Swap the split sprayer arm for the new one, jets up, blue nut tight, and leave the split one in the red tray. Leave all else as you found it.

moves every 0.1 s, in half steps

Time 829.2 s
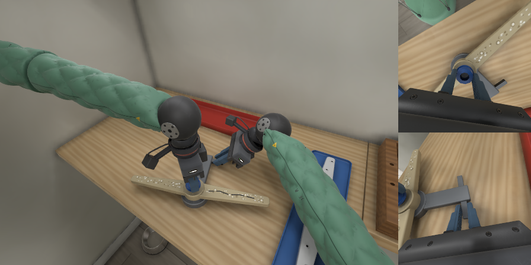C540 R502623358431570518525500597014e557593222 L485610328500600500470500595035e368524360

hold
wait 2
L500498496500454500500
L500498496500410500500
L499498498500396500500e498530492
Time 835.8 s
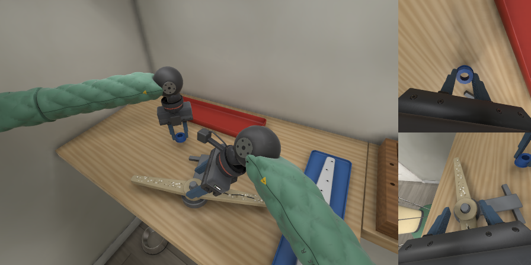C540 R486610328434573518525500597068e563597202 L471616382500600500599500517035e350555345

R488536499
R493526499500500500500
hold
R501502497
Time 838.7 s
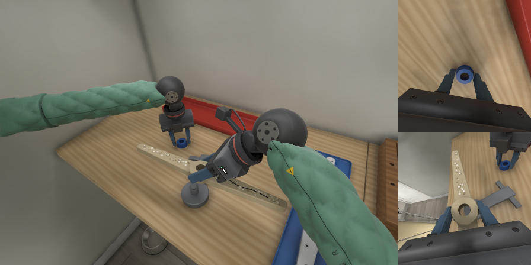C540 R491594325428566522546523586057e566597198 L472623382500600500599500517053e351558344

R529482486480528518500
R529482486482528517500e493510474 L499494498
R529482486482528517500 L499484498
R529482486480528518500 L502468495
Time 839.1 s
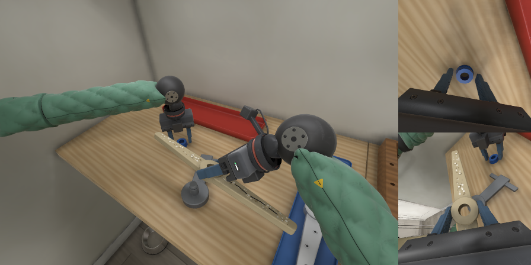C540 R498591323425560528559542569057e566598191 L471622382500600500599500517052e351558344

R529482486482526517500 L508450485494496497500
R532482487482528517500 L515436474485492494500
R530482488483528518500 L522446461479486491500
R529482486484528520500 L530458450474482489500
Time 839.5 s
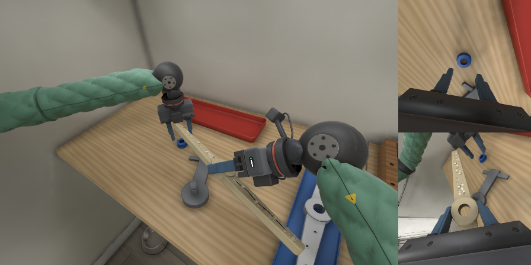C540 R504587321424555536565558548057e566599183 L475611377505599491597497523052e351557345

R529480486486528521500 L531468444470482487500
R529480486487528523500 L532468446470482487500
R529480486490526524500e481516469 L530472447470482487500
R529482486493528524500 L532470446470482487500
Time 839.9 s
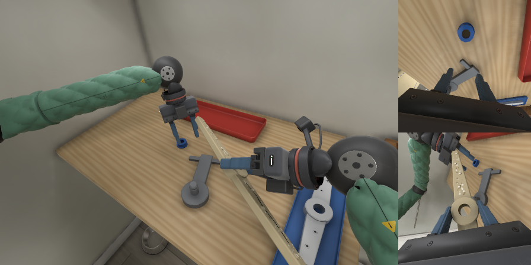C540 R511584318424546547562573528057e564602174 L482605366517594471593495537052e352561342

R528482489495528523500 L530468447470482487500
R530480488497528524500 L531468449472480486500
R529480486500528525500 L531468449472480486500
R527482487503528526500 L533468448470482487500
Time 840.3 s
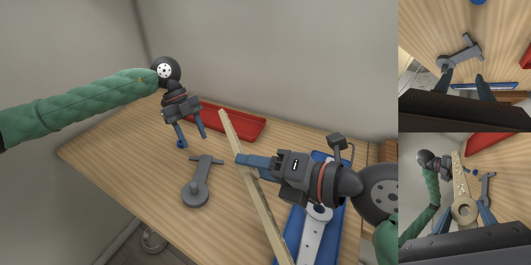C540 R518580316429534561552585513057e558606164 L489599355532583455586495551052e352567338

R527482487503528526500 L532468451470482487500
R527482487503528526500 L531468452470482487500
R527482487503528526500e448528471 L531468449470482487500
R527482487503526526500 L531466452472482486500
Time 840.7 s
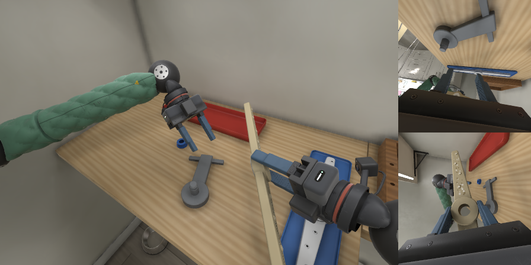C540 R524577314438520576536593505057e549611154 L496592345546568443578500563052e353574334

R529482486501528527500 L532466451470480487500
R529482486501528527500 L532466453470480487500
R529482486503528526500 L533466452472482486500
R529482486503528526500 L533468452472482486500
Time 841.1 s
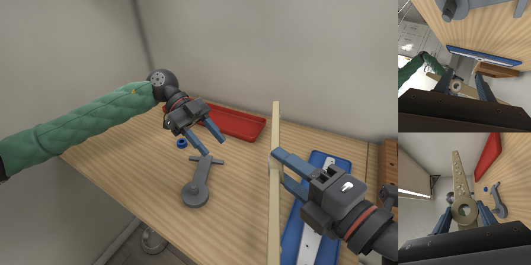C540 R531573311453508588517598500057e538615147 L504585334561550438568507573052e353583327

R529484486502526524500 L534468454470482487500
R525486487502522520500 L534468454470482487500
R518490490501516515500 L537466455472480486500
R512492493501512511500 L538468457472480486500
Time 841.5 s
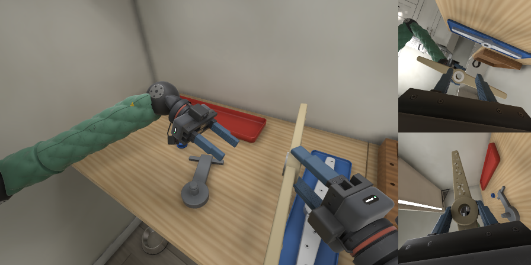C540 R537571309467501594502600499057e527619143 L512578325574529439558518579052e355592318

L541470457472482486500e528550446
R501496497501502502500 L545470457472482486500
L544474460473482487500
R499496498 L540476465475484488500
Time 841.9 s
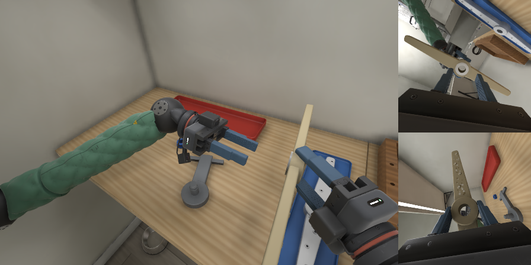C540 R538570308470500595499600500057e525619143 L521572316584509446549530582052e360601307

L529482473481488490500
L516488484487492493500
L505494493
hold
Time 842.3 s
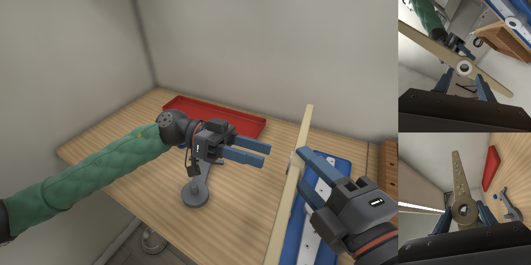C540 R538570308470500595499600500057e525619143 L526570312587500451546536581052e363606301

L497496499
hold
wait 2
R496496500 L496498500
hold
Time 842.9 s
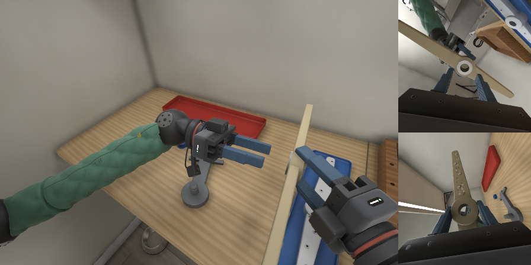C540 R537570308470500595499600500057e525619143 L526570312587500451546536581052e363606302

R496496500
hold
hold
hold
L507498492
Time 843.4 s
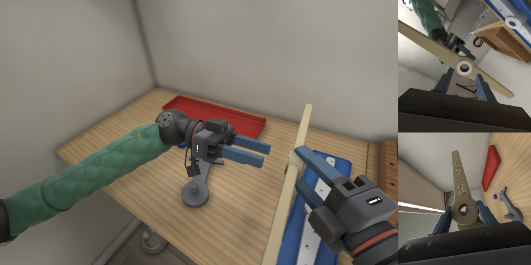C540 R537570308470500595499600500057e525619143 L526570313587500451546536581052e363606301

L517498486
L528498480500498500500e532508496
L531498478e536508494
L526498481
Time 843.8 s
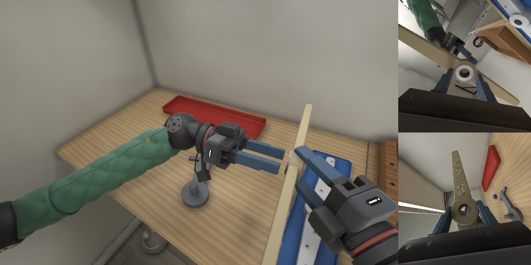C540 R537570308470500595499600500057e525620144 L533570308587500451545536582052e368607301

L516496487
hold
hold
L497496499502500499460
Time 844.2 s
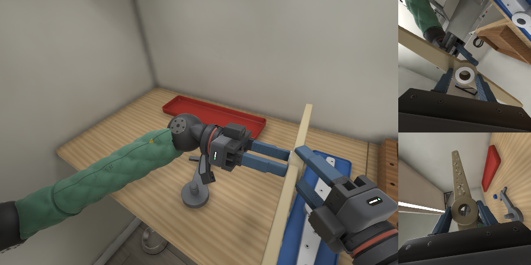C540 R537570308470500595499600500057e525619144 L534570307587500452545536582052e370607301

L497496499500500500460
R497498499 L497496499500500500460
L497498499500500500460
L497498499500500500490
L497496499500500500490
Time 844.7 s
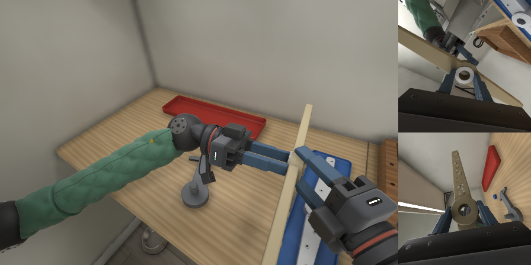C540 R537570308470500595499600500057e525619143 L534570307587500452545536582041e370607301

L497496499500500500490
hold
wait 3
L487496505
L473498513503500501500
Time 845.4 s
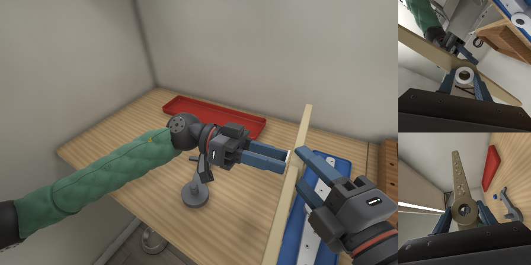C540 R537570308470500595499600500057e525619144 L533570308588501452545536582041e369607301

L458504518508504507500
R496496502 L450510518514506513500
R492500514500498496500 L456516515521508518500
R486504533500494491500 L464520508526512522500e480454556
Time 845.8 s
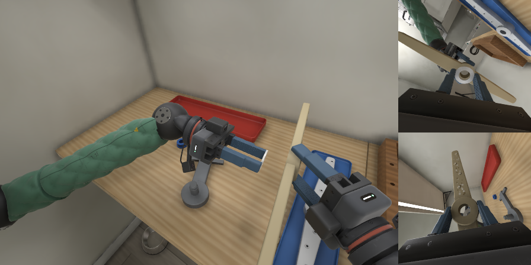C540 R537571310469501595501600500057e525620145 L524573312585513449545531584041e361601309

R478508555497488486500 L469522506527512524500
R474510573495484482500 L472522506525512525500
R467514591496480480500 L470522507525512525500
R464516597495478478500 L468520508527512524500
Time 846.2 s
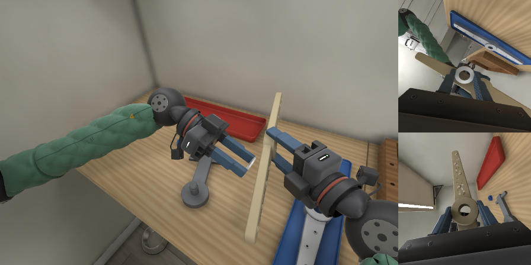C540 R531574326459507591513599498057e535618161 L518578313576538447548524585041e357590320

R463516600496478475500 L465518507527512524500
R462516598496478475500e541476621 L467518506527510524500
R462516598494478476500e534472625 L467518506527510524500
R463516600493478474500e529466625 L469518506527512524500
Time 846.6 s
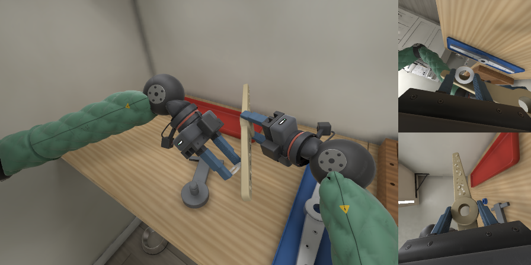C540 R522579351445521581534594499057e544613185 L510584316561564452551515584041e355580329

R465516599495478473500 L468518508527512524500
R467516598496478475500 L468518508527512524500
R467516598496480475500 L468516508525512525500
R467516598496478475500 L466516509525510525500
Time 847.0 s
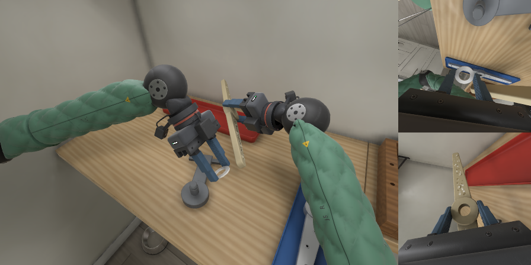C540 R514584374437535570551586503057e548604211 L503588318543582462557508582041e356571337

R470518587499478473500 L466518509527510524500
R472516579504476473500 L468518508527512524500
R475516568505476472500e490452599 L469516510527512524500
R479516554508476473500 L469518510527510524500
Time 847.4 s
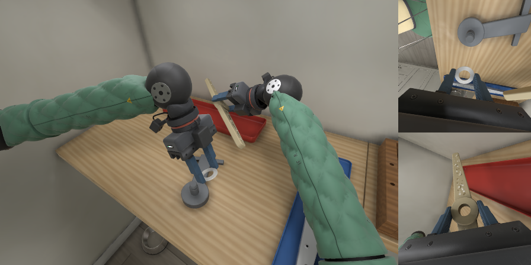C540 R508589391434546559566574516057e548593233 L496593321525594477562503578041e359564342

R482516546513476473500 L469520510527510524500
R485514540513476474500 L473520510527510524500
R488516536514476476500 L475522509524510523500
R487516534514476476500 L477518508520510521500
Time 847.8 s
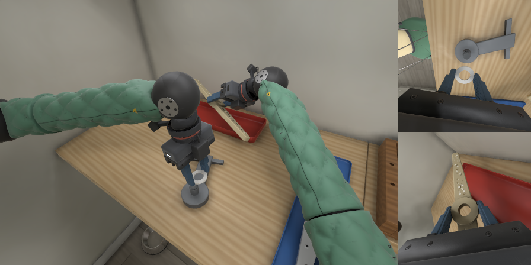C540 R505593401432553551573557537057e547585246 L490599324506600494568500573041e363559345

R486516533515476474500 L483514507515506515500
R488514532515478474500 L490506503511504508500
R486516533516476475500 L495502498
R489516533516476475500
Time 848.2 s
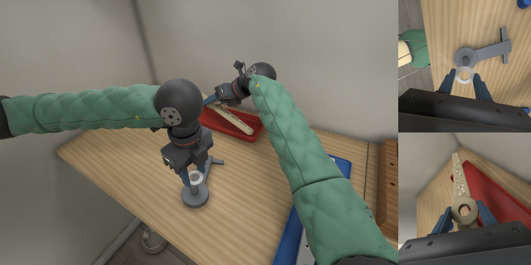C540 R501598408434560545573538557057e544578256 L488600325501600500570499571041e364558347

R489516533515476474500 L501498497501500502500
R489516531513476474500
R489514533514476476500
R489514533516476475500
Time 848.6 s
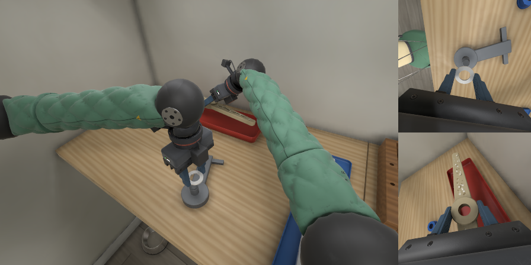C540 R499602417438568540566517573057e540570266 L488601325500600500570500571041e365558347

R489512531514478476500
R491510525512482480500
R493508517509486484500
R497502511508490489500
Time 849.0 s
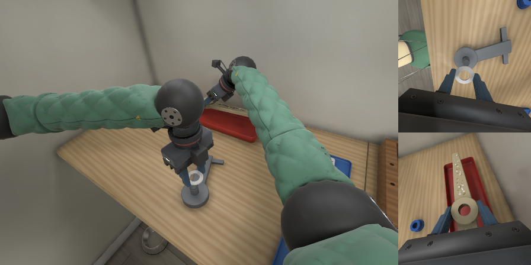C540 R497606422443573538557502582057e535563273 L488600325500600500570500571041e365558347

hold
hold
hold
R501496497
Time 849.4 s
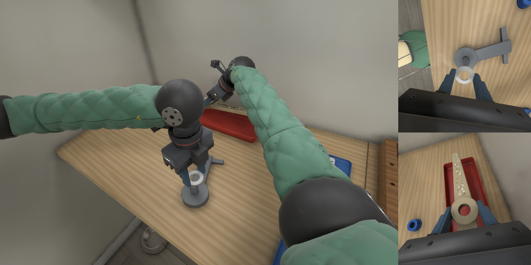C540 R497606423443573538556500583057e534562274 L488600325500600500570500571041e365558347

hold
hold
hold
R502492495 L503496496
R503492494 L504498495
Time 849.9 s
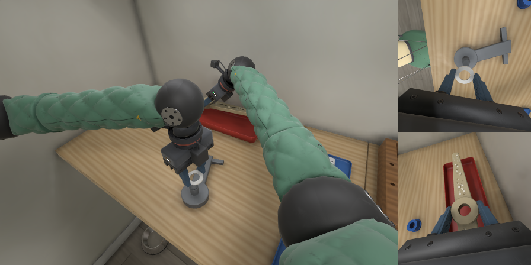C540 R497606423443573538556500583057e534562274 L488600325500600500570500571041e365558347

hold
hold
hold
R501504497 L495508503
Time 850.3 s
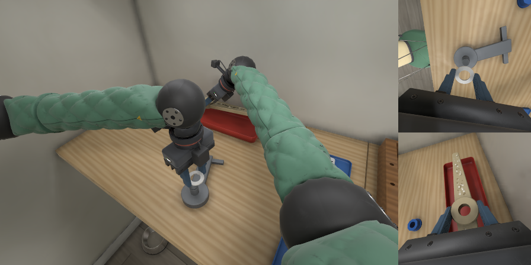C540 R497606423443573538556500583057e535562274 L488601325500600500570500571041e365558347

R501516497 L489520508
R502536499 L487530509
R502548499 L489536508
R504550498 L493540504500500500500
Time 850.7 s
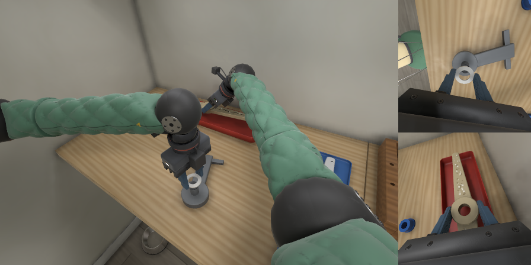C540 R497614423443573538556500583057e531563275 L486607327500600500570500571041e362560345

R504542495499500498500 L497538499
R502528495 L501538497
R500516496 L501538497
R502506495 L501532497
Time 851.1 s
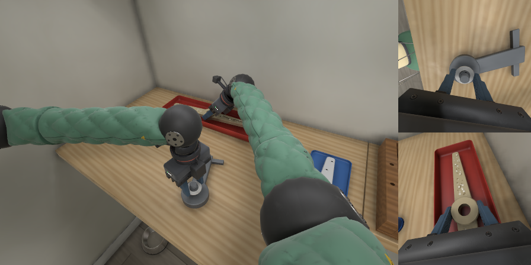C540 R497621424443572538556500583057e529564275 L485616328500600500570500571041e361563343

L501524497
L501512497
hold
hold
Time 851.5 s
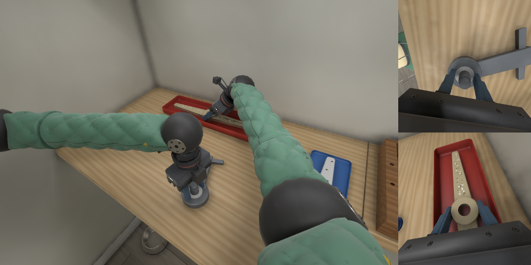C540 R497622423443572538556500583057e529564275 L485620328500600500570500571041e361564342

R501496497499500498517 L501498497500500500517
hold
hold
hold
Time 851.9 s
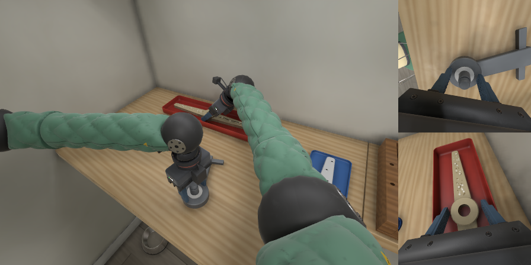C540 R497622424443573538556500583074e528564276 L485620328500600500570500571058e361564342

R502492495
R505482493 L500484496
R508468489e491488512 L501468497
R515444478498504501500 L502444499e508476514
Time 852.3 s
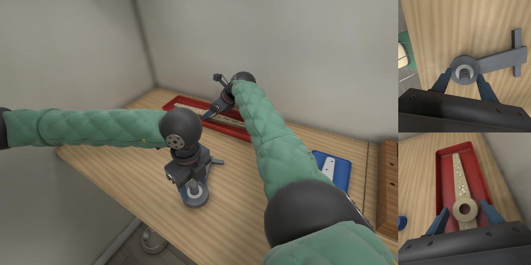C540 R498618422443573538556501583074e530564275 L485616328500600500570500571058e361563343

R524430464494508501500 L498428505e506468519
R538444441488516502500 L491442539
R542474418480524504500 L481472574
R545494407476528506500 L475490596
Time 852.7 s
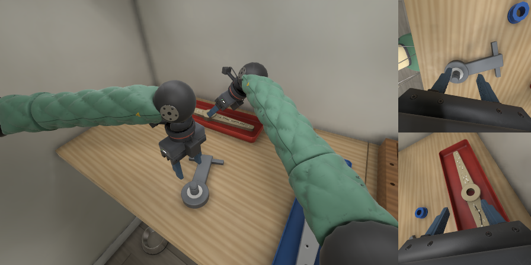C540 R507609408448577537568510573074e545570263 L482606339500600500570500571058e358556346

R543498411478528505500 L476498597
R544502405476528506500e543530436 L475500600
R544500405476528506500e539528438 L474500598
R547500402478530505500e541526432 L476504597
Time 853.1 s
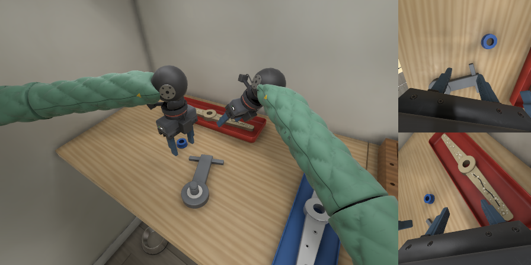C540 R516609389453581535581524553074e557577246 L477607362500600499570500571058e351551348

R549500401481532503500 L476512595
R550500400485532501500 L480522584
R550500400488532499500 L484530570
R552500399494532497500 L486528551
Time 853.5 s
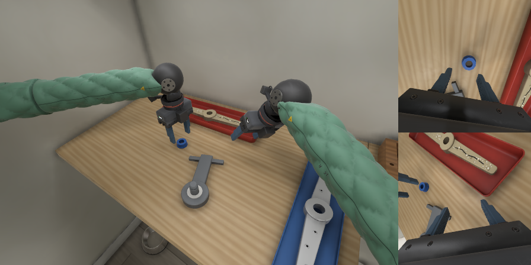C540 R526609370461584537591528531074e569582225 L472612378500600499570500571058e350549348

R551500402499532494500e532520408 L492518527
R552498403504532491500e528520401 L497506511
R551496409511530487500e526514402
R550496416514528483500e522512402 L501498497500498500500
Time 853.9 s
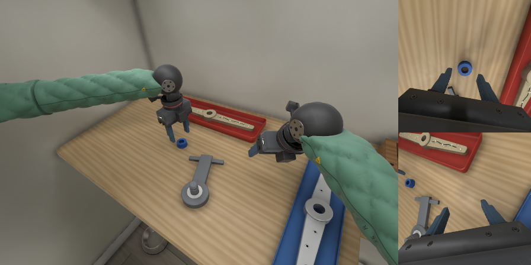C540 R539609347480585549598519507074e577586201 L471614382500600500570500572058e349550348

R549496419517526482500
R546496425517526482500
R548498424519526481500
R551498418518528483500
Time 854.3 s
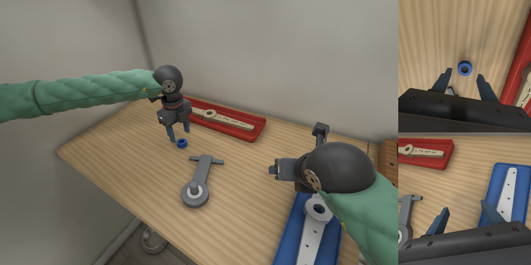C540 R550609330503578562599505489074e580587178 L471615382500600499569500572058e350550348

R550500412516528484500
R550504412511526487500
R543510420504522495500 L499496498
R531510440502516499500
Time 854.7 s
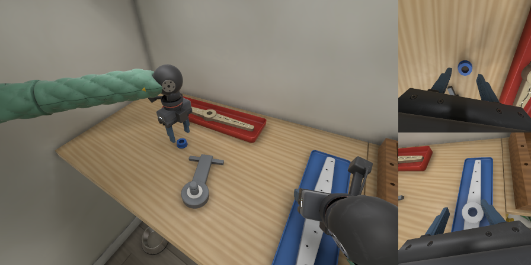C540 R560610312519573566596501471074e580587156 L471614382500600500569500572058e350550348

R518506463499510498500
R508502482499506498500
hold
hold
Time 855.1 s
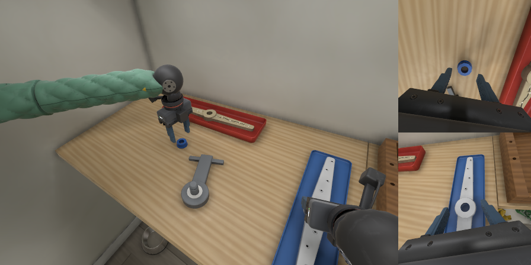C540 R562611309522573565595500467074e580587151 L472615382500600499569500572058e350550348

hold
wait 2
R497498499
R496500502 L496496500
hold
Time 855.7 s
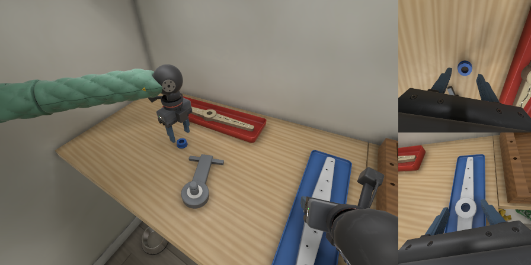C540 R562611309522573565595500467074e580587152 L471614382500600500569500572058e350550348

hold
hold
R500506500500500500493 L498506496500502500492
R501518506502502499500 L500516496502504499500
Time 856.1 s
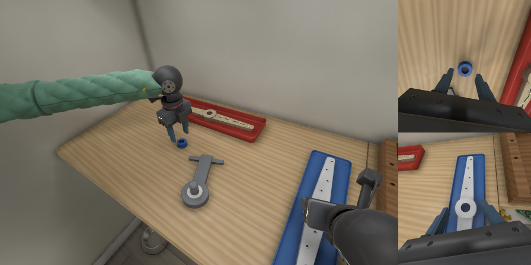C540 R562613309523573565594500467069e579587152 L471616382500600500570500571050e350550348

R502532512502504499500 L501528497502506499500
R501538515e491514521 L500534500500506500500
R500532513500502500500e532472526 L500530500
R501524506e565436528 L499520498
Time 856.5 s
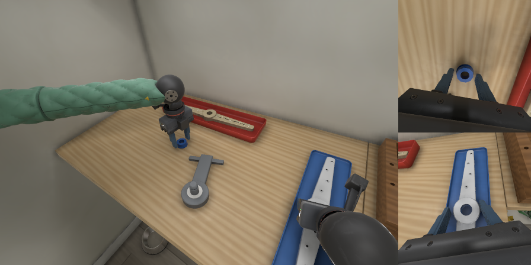C540 R563620313524572565594500465067e580587155 L472623382500600500572500569050e351553347

R505512497e550448521
R502502495e519480510
L497496499502500499500
R499496498500500500460 L497496499502500499460
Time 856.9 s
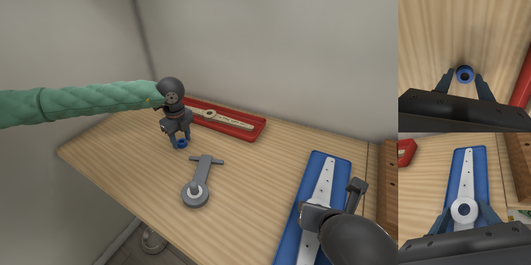C540 R563622312524573565594500465067e587580156 L471624382500600500572500569050e350553346

R499498498500500500460 L497498499500500500460
R497498499500500500460 L499498498500500500460
R497498499500500500460 L499498498500500500464
R499498498500500500490
R499498498500500500490
